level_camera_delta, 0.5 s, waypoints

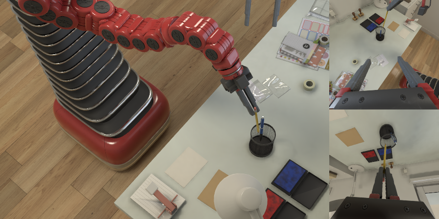R 156 1271 735, 43 78 -45, 82 -13 55, 6. L 205 1234 1039, -11 77 -63, -99 -17 -3, 80. Camera 1530, -8 86 51, 100 9 0

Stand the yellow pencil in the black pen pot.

R498560498500500500499 L500500500
